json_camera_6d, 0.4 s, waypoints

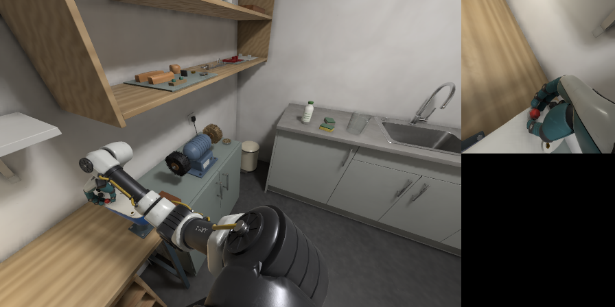R -471 177 617, -1 80 60, -98 11 -15, 23, tips 15 28 125, 23 66 125, 6 65 126, -10 40 66, -22 39 59. Base. Camera 1535, 1 -80 -60
{"arm": {"position": [-0.471, 0.177, 0.617], "rotation": [0.182, 0.594, -0.784, -0.983, 0.105, -0.149], "gripper": 0.023, "thumb": [0.015, 0.028, 0.125], "index": [0.023, 0.066, 0.125], "middle": [0.006, 0.065, 0.126], "ring": [-0.010, 0.040, 0.066], "little": [-0.022, 0.039, 0.059]}, "base": [0.000, 0.000, 0.000]}

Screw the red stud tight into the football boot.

{"arm": {"position": [-0.471, 0.177, 0.617], "rotation": [0.753, 0.389, -0.530, -0.658, 0.441, -0.610], "gripper": 0.024, "thumb": [0.014, 0.026, 0.125], "index": [0.024, 0.065, 0.125], "middle": [0.006, 0.066, 0.126], "ring": [-0.010, 0.040, 0.066], "little": [-0.022, 0.040, 0.059]}, "base": [0.000, 0.000, -0.001]}
